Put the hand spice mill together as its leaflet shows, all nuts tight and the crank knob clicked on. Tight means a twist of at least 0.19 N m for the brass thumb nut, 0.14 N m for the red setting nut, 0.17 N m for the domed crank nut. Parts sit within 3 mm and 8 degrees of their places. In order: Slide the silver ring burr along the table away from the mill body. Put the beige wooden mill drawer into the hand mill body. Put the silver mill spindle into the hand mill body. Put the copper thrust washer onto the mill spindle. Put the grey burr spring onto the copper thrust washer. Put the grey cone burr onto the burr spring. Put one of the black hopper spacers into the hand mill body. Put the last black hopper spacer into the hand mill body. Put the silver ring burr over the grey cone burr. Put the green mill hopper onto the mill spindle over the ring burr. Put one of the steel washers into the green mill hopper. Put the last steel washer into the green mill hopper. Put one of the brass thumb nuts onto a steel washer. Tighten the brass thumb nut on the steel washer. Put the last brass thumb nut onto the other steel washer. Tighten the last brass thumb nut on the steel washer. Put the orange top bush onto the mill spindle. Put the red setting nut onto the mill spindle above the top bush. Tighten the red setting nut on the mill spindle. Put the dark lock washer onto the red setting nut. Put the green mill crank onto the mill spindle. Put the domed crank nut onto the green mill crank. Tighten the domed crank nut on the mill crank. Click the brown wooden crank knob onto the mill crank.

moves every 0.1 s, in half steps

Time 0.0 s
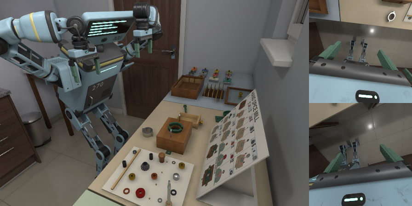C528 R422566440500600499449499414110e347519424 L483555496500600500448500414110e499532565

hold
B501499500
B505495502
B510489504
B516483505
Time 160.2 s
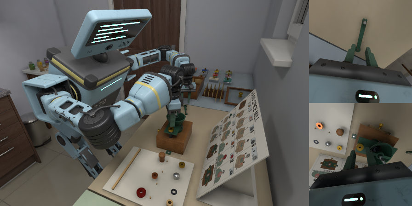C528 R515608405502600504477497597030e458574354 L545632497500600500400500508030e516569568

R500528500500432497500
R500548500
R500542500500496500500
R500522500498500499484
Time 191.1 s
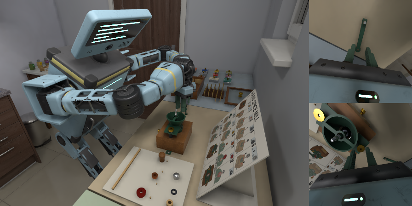C528 R528611435498600496450503586030e475570386 L545632497500600500400500508030e516569568

R500542500
R500522500500500500484e500506497
R500508500
hold
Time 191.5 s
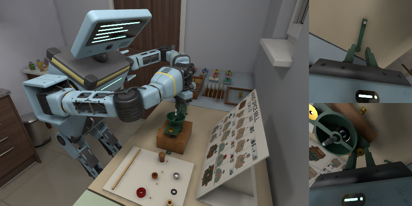C528 R528616436498600496449503586024e475573385 L545632497500600500400500508030e516569568

hold
R501502498500508500500
R501502498500548497500
R501502498498590496500
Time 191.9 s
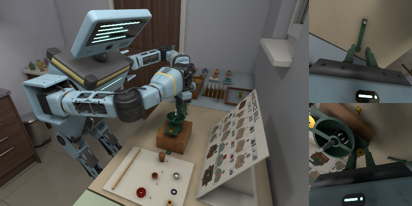C528 R528616436499600496470503595024e475573385 L545632497500600500400500508030e516569568

R501502498498610496500e500498500
R501502498498616496500
R501502498497618495500
R498502499497616495500e500500497
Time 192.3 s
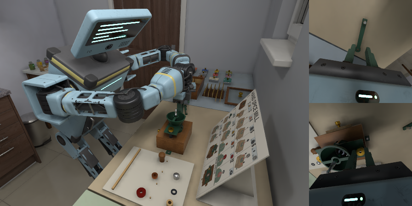C528 R529616435499600496552504586023e475574385 L545632497500600500400500508030e516569568

R500502500498616496500
R500502500498614496500
R500502500498616496500e498500499
R500502500498614496500
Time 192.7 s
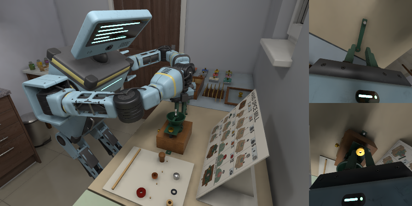C528 R528616435499600496598502518023e475574385 L545632497500600500400500508030e516569568

R500502500498616496500
R500502500498614496500e500500500
R500502500498614496500
R502502501497614495500
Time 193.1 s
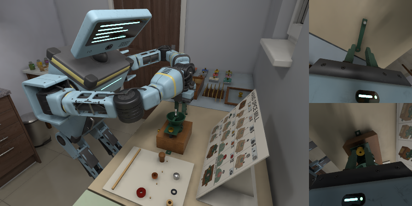C528 R528616435498600496579499439023e475574385 L545632497500600500400500508030e516569568

R502502501497616495500e498500499
R503502500497616495500
R503502500497614495500
R503502500497614495500
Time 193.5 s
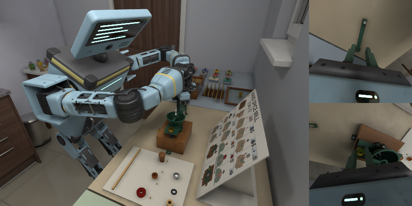C528 R528616436498600496506496400023e475574385 L545632497500600500400500508030e516569568

R503502500498616493500e500498497
R501502498497614495500
R501502498497614495500
R501502498497616495500
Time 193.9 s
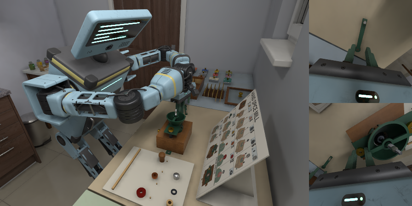C528 R528616436498600496429496429023e475574385 L545632497500600500400500508030e516569568

R501502498498616496500e500498500
R501502498498614496500
R501500498497616495500
R501500498497608495500
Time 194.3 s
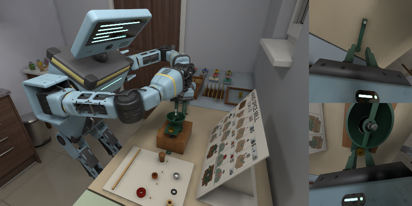C528 R528616436498600496400498506023e475575385 L545632497500600500400500508030e516569568

R501500498498568496500
R500500497500524497500
hold
R500500497500500500500
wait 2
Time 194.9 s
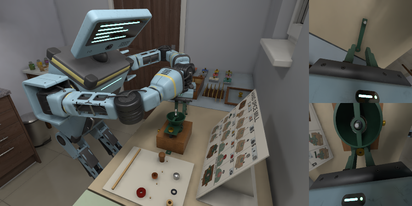C528 R528616436499600496403500526023e475576385 L545632497500600500400500508030e516569568

R500500497500500500510
R500500497500500500507
hold
hold
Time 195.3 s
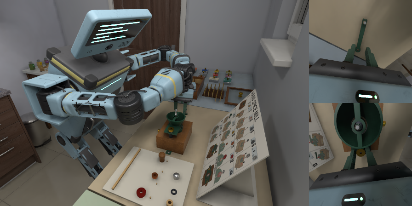C528 R528616435499600496403500526030e475576385 L545632496500600500400500508030e516569568

R500496503500492500500
R502476501499452502500e501478506
R500456500500410503500e499460504
R500458500502390504500e497454503
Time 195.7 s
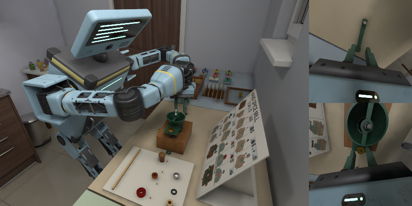C528 R529611435499600496400498492030e475571385 L545632497500600500400500508030e516569568

R500472500502386504500e496470499
R500486500502384504500e500486503
R500496500501384506500e499496502
R500500500501386506500
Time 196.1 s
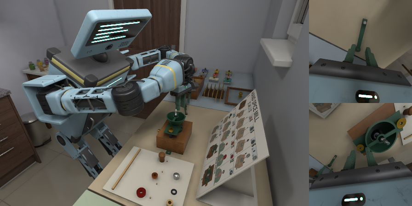C528 R529607436499600496440496420030e475567386 L545632497500600500400500508030e516569568

R500502500502386504500
R500500500503386505500
R500500500502386504500
R500500500502384504500e500498500
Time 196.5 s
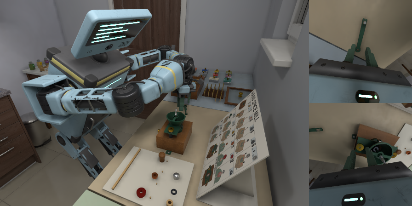C528 R529607435499600496519497402030e475569386 L545632497500600500400500508030e516569568

R500500500502384504500
R500500500502386504500
R500500500502386504500
R500500500502384504500e500496500
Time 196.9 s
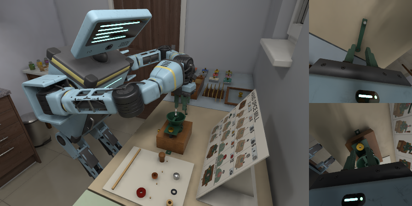C528 R528607435499600496586499449030e475569386 L545632497500600500400500508030e516569568

R500500500502384504500
R500500500502386504500
R500500500502386504500
R500500500502386504500e498500499
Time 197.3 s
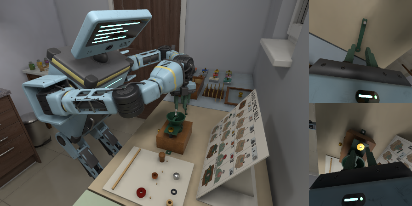C528 R528607435498600496595503531030e475569386 L545632497500600500400500508030e516569568

R500500500502386504500
R500500500502386504500
R500502500502384504500e500498500
R500500500502384504500
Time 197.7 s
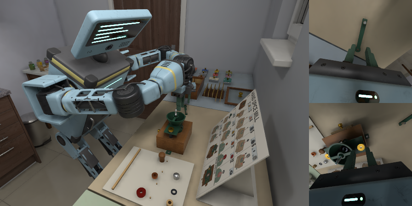C528 R528608436498600496540504592030e475569386 L545632497500600500400500508030e516569568

R500498500502386504500
R500500500502386504500
R500506500503392503500e501498498
R500528500502430501500
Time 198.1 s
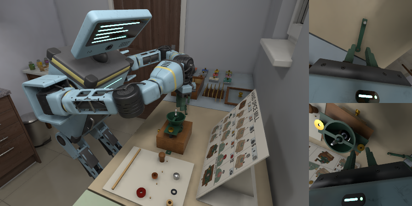C528 R528608436498600496459503591030e475569386 L545632497500600500400500508030e516569568

R500546500
R500544500
R500522500500500500484
hold
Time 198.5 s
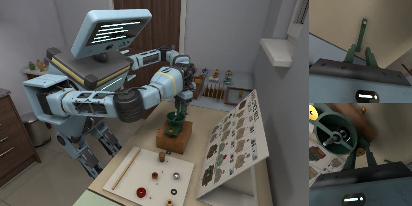C528 R528615436499600496449503586024e475573385 L545633497500600500400500508030e516569568

R501502498
hold
R501502498500508500500
R501502498498546499500
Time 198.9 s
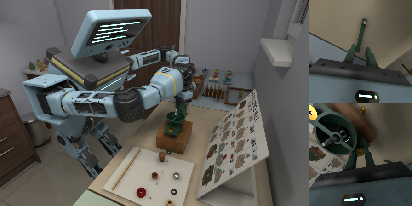C528 R528616436499600496451503587023e475573385 L545632497500600500400500508030e516569568

R501502498500588497500
R501502498498608496500
R501502498497612495500e502498501
R501502498497614495500
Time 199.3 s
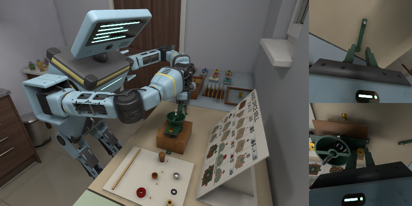C528 R528616436498600497520504598023e475574385 L545632497500600500400500508030e516569568

R501502498497614495500
R501502498498612496500e500498500
R501502498498612496500
R501502498498612496500
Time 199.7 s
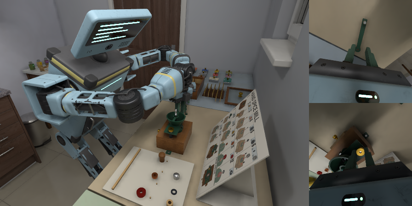C528 R528616436499600496586503551023e475574385 L545632497500600500400500508030e516569568

R501502498498612496500
R501502498498612496500e502498501
R501502498497612495500
R501502498497610495500
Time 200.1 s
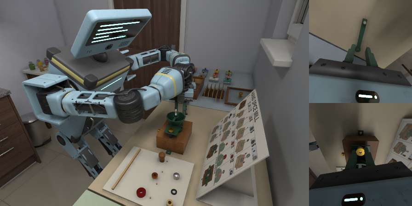C528 R528616436498600496596501472023e475574385 L545632497500600500400500508030e516569568

R501502498498612496500
R501502498498612496500e502502501
R501502498497612495500
R501502498497612495500e498498496
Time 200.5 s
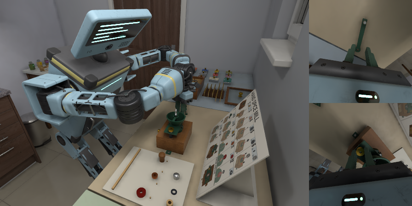C528 R528616436498600496546498411023e475575385 L545632497500600500400500508030e516569568

R501502498498606496500
R501502498498568499500
R501502498498528499500
hold
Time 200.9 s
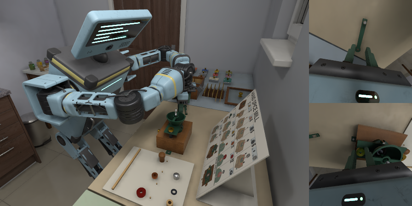C528 R529616436498600496498496400025e475575385 L545632497500600500400500508030e516569568

hold
R498502499500502500510
R498502499500502500504
hold
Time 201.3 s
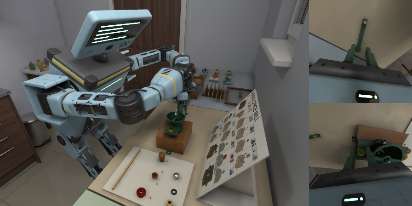C528 R529616436499600496497496400030e475575385 L545632497500600500400500508030e516569568

hold
hold
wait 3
R500484497
R498462499e497464500
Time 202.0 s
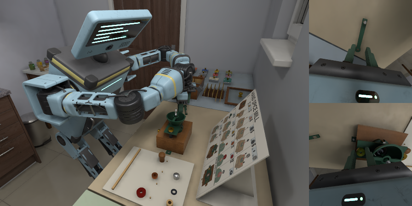C528 R529616436498600496496496400028e475575385 L545633497500600500400500508030e516569568

R498424499e497428507
R497392495498502499511e490408510 Le502496501
R488408477499514502500e483430492
R480442458500528500500e480446468
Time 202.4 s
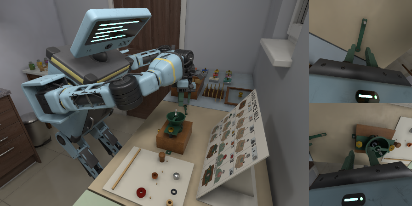C528 R528599434499600496492496400039e473560385 L545632497500600500400501508030e516569568

R469474431500546500500e466464431
R458488409501562498500e455478407
R451500396503570500500e448496399
R452500394503572500500e440498402
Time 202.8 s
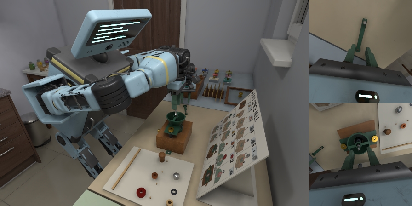C528 R519595416499600498452498412039e464556367 L545632497500600500400500508030e516570568

R452500394500572500500
R452498394500572500500
R452500394500572500500
R452500391501574498500
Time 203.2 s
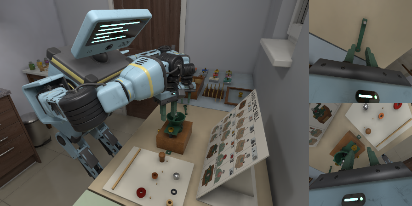C528 R509595394499600500414499449039e450556349 L545632497500600500400500508030e516569568

R452500391498574499500e418500436
R454504395498572499500e422500447
R458524406498564499500e424514451
R463550421500554500500e437528460
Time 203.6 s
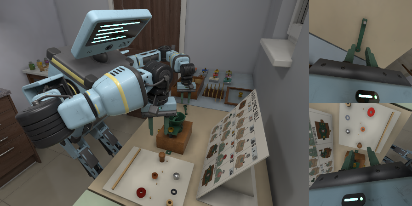C528 R499597372500600500400500499039e433558336 L545632497500600500400500508030e516570568

R478582448500536500500e457538470
R490604474500518500500e475544480
R496612492e493556487 Le502502501
R498606499
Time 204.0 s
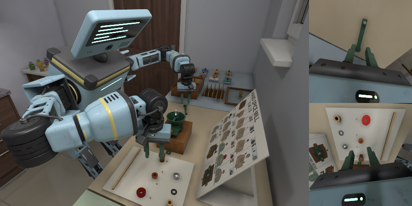C528 R496618364500600500401500516039e427567331 L545633497500600500400500508030e516570568

R500582500
R500552500
R500524503
R500506503
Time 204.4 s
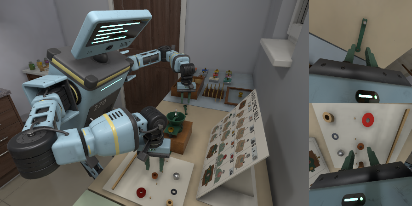C528 R496630364500600500401500516039e427574331 L545632497500600500400500508030e516570568

hold
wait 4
R500512500
R498524499
R498538499
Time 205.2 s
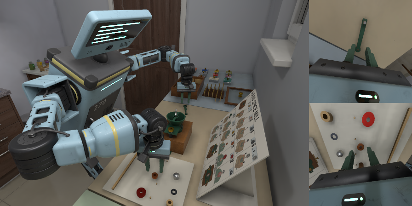C528 R496633364500600500401500516039e427575331 L545632497500600500400500508030e516570568

R500542500
R500536500
R500522500
R500510500
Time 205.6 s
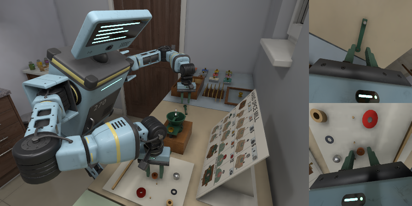C528 R496640364500600500401500516039e427578331 L545632497500600500400500508030e516570568

R500504500
hold
R500500500500500500474
hold
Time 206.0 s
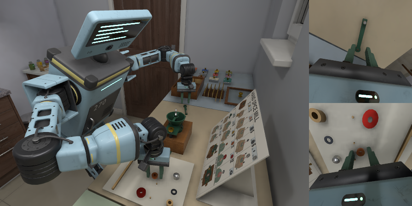C528 R496640364500600500401500516031e427578331 L545632497500600500400500508030e516570568

hold
hold
hold
hold
R502482504
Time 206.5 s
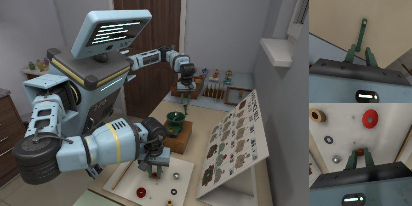C528 R496640364500600500401500516022e427578331 L545632497500600500400500508030e516570568

R507464513500498500500
R518444541500494500500e531470515
R530434568500490500500e553462527
R538426583500488500500
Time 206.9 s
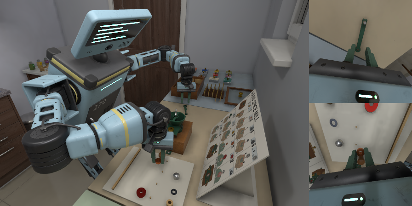C528 R500628374500600500401501511022e433573334 L545632497500600500400500508030e516569568

R540426587500488500500
R540424587500488500500
R541424590500490500500
R541426590500490500500e565456563 Le502500501
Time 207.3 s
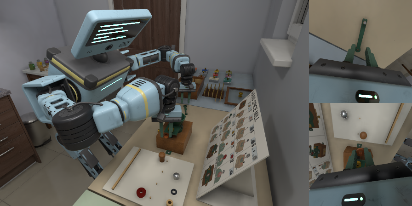C528 R509612393500600500400500503022e448565344 L545632497500600500400500508030e516569568

R540428587500488500500e558452568
R540424587500488500500
R540428587500488500500
R537432579501490498500
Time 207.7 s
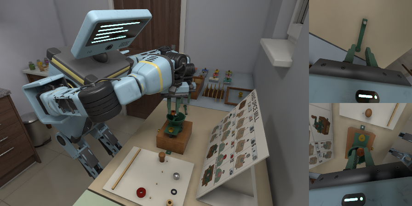C528 R518596412500600500400500494022e460556360 L545632497500600500400500508030e516570568

R530446568501490498500
R520472545 Le500492500
R511496522500496500500
R505506507
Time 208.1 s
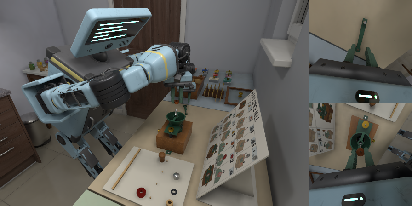C528 R521591420500600500401500489022e465552370 L545632497500600500400500508030e516569568

hold
hold
hold
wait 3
R500514500e499518494 Le502512501
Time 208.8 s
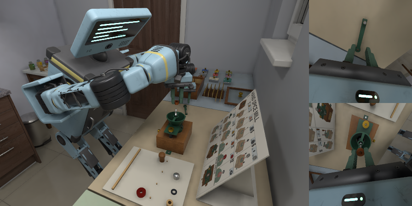C528 R521591420500600500401500490022e465552371 L545632497500600500400500508030e516569568

R500528500503502500500e502526491
R498532499e500520490
R498524499
R499528502
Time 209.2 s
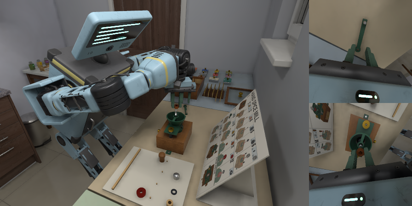C528 R521597420500600501400501490022e466557369 L545632497500600500400500508030e516570568

R500526500
R500524500
R500526500
R500528500
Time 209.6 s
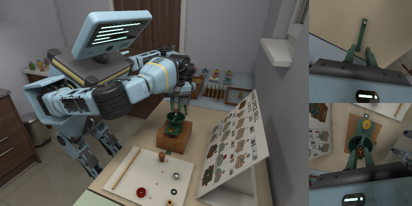C528 R521602420500600501400500490022e466560368 L545632497500600500400500508030e516571568

R500526500
hold
R499504502
hold
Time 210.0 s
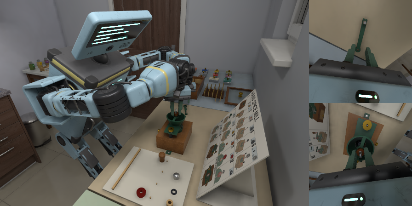C528 R521606420500600501400500491022e466561367 L545632497500600500400500508030e516571568

R500500500
hold
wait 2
R502504501
R502510501
